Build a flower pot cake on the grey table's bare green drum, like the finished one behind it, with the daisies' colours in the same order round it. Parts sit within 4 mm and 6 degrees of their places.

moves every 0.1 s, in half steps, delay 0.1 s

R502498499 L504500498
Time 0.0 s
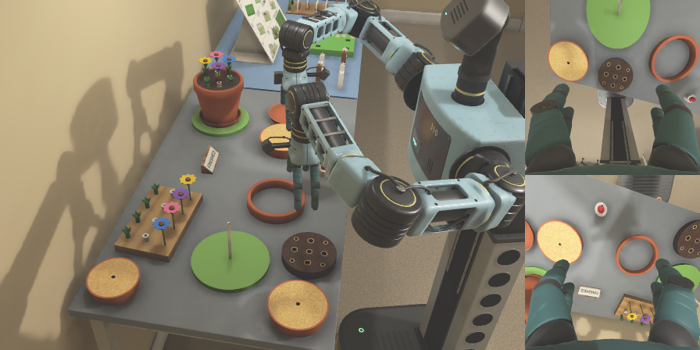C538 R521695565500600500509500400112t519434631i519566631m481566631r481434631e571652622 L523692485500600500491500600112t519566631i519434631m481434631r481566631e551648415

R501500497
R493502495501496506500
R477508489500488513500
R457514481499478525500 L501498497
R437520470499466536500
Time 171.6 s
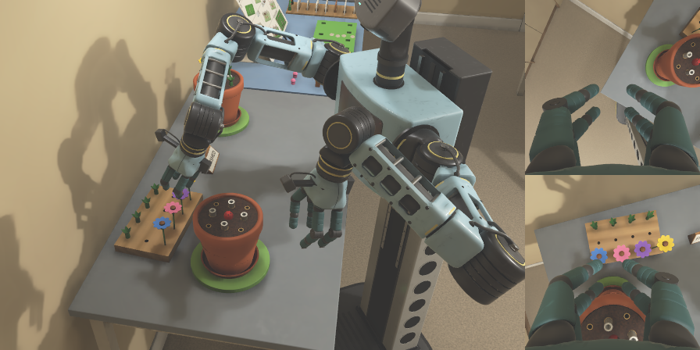C538 R449704500464592516539499592026t518479631i519521631m481521631r481479631e483641565 L521675430475597492467500594035t519526631i519474631m481474631r481526631e589658395

R435524503502450513500
R436526504501450511500
R436526504499450512500
R434526505499450512500
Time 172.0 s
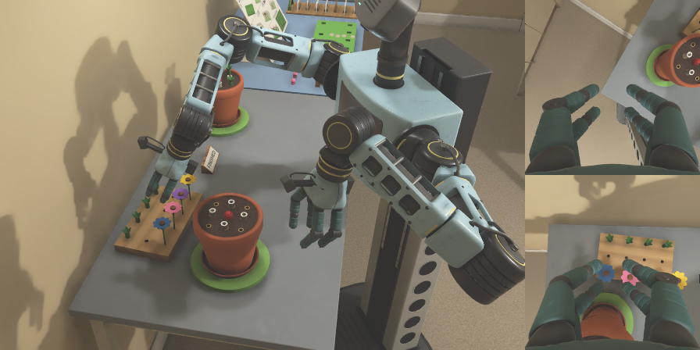C538 R437708500456590506512499599026t518479631i519521631m481521631r481479631e481644569 L521675430475597492467500594035t519526631i519474631m481474631r481526631e589658395

R434528505499448512500
R434530505499448512500
R432534506496450511500
R432540506496450511500
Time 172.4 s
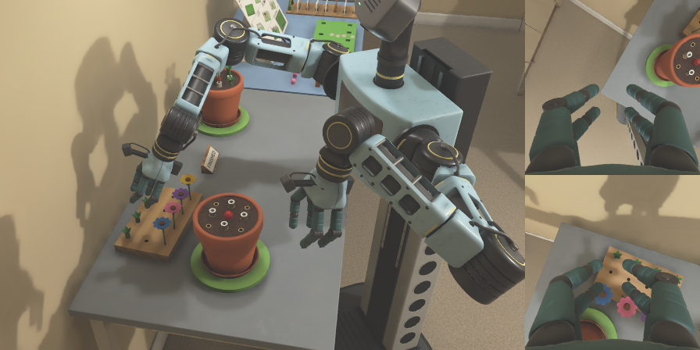C538 R426713500451587492483499599026t518479631i519521631m481521631r481479631e480648574 L521675430475597492467500594035t519526631i519474631m481474631r481526631e589658395

R432550506494450512500
R435562507494450512500
R445576506494454510500
R461582506495460507500
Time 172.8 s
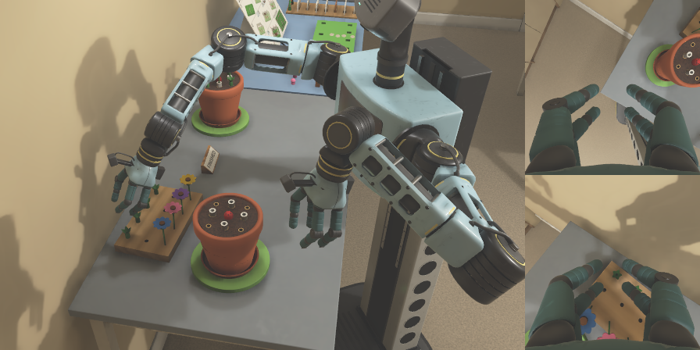C538 R415721500451584476456499590026t518479631i519521631m481521631r481479631e479654577 L521675430475597492467500594035t519526631i519474631m481474631r481526631e589658395

R478562504496472506500
hold
hold
hold
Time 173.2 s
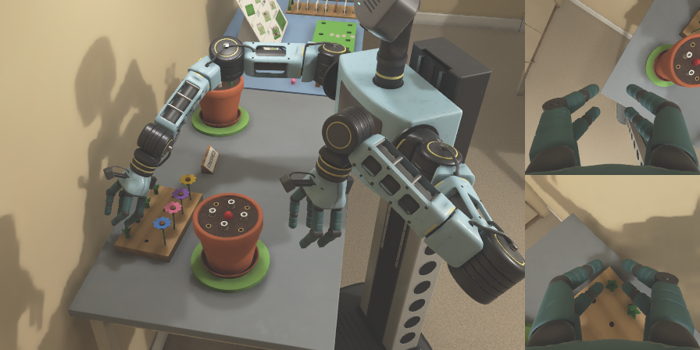C538 R410730500453582468443499582026t518479631i519521631m481521631r481479631e478662578 L521675430475597491467500594035t519526631i519474631m481474631r481526631e589658395

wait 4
R503500501
hold
R503500501
hold
hold
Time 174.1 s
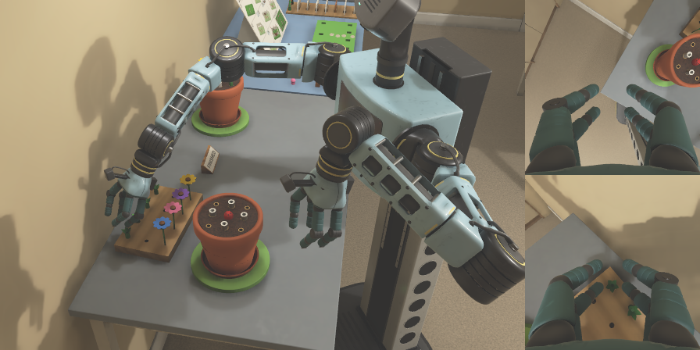C538 R411731500452582467443499582026t518479631i519521631m481521631r481479631e478662579 L521675430475597491467500594035t519526631i519474631m481474631r481526631e589658395

R503522501t500498500i500502500m500501500r500499500
R503544501499502498500
R503556501e500522482
R503552501
R503538501
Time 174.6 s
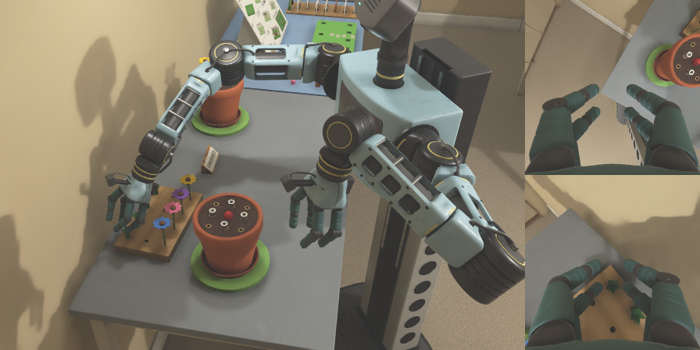C538 R411736500453582468443500582029t518478631i519523631m481522631r481478631e478665577 L521675430475597491467500594035t519526631i519474631m481474631r481526631e589658395

R504528503
hold
hold
hold
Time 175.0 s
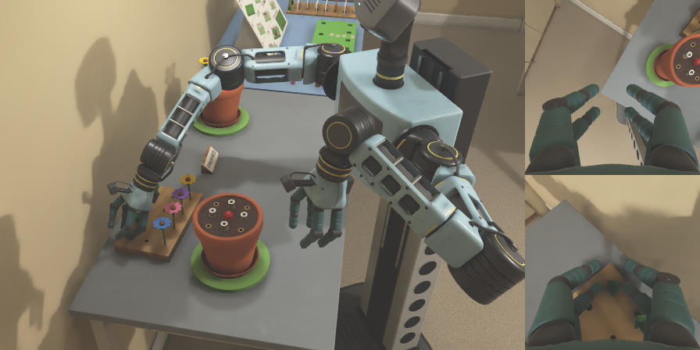C538 R411742500453582468444500583029t518477631i519523631m481522631r481478631e478667575 L521675430475597491467500594035t519526631i519474631m481474631r481526631e589658395

hold
R501502502t500506500i500495500m500495500r500504500
R501504502498498501500
Rt500506500i500495500m500495500r500504500
Rt500506500i500495500m500495500r500504500
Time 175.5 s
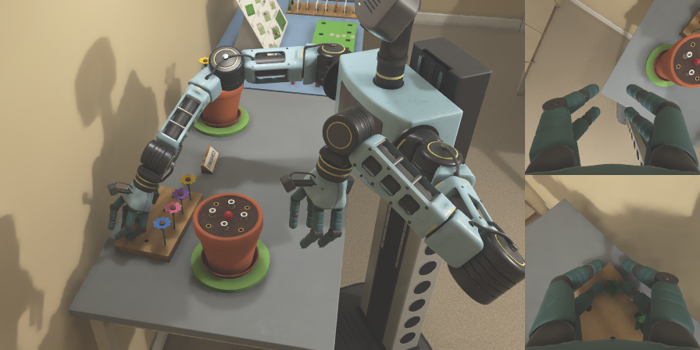C538 R411743500453582467443500582022t518481631i519520631m481519631r481480631e478667575 L521675430475597491467500594035t519526631i519474631m481474631r481526631e589658395

Rt500506500i500495500m500495500r500504500
Rt500506500i500495500m500495500r500504500
Rt500506500i500495500m500495500r500504500
Rt500506500i500495500m500495500r500504500
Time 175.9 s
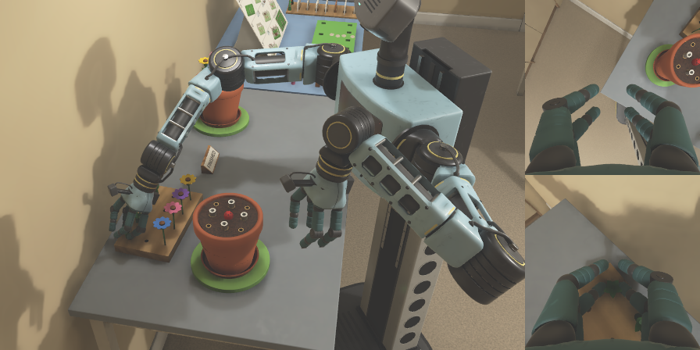C538 R411743500453582467443501582010t518488631i519515631m481514631r481484631e478668576 L521675430475597491467500594035t519526631i519474631m481474631r481526631e589658395

Rt500506499i500495500m500495500r500504500
Ri500495500m500500499r500499500
R503490501t500502500i500495500m500500499r500499500
R503480501t501500500m500498499r500501500
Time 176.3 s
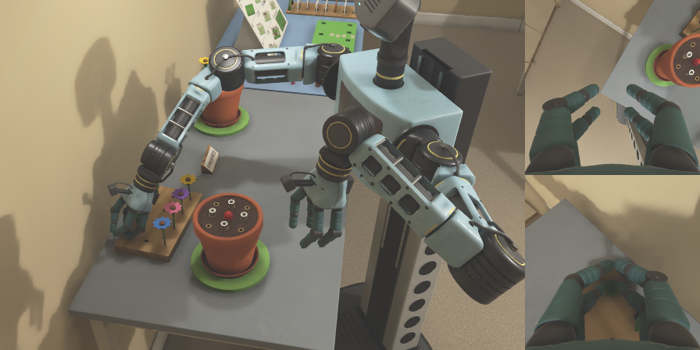C538 R411743500453582467443501582000t518495631i519509631m481512632r481486631e478668576 L521675430475597491467500594035t519526631i519474631m481474631r481526631e589658395

R503468501t500503499i500495498m500493498r500507498
R504456503
R504436500t500504498m500493498
R513416498
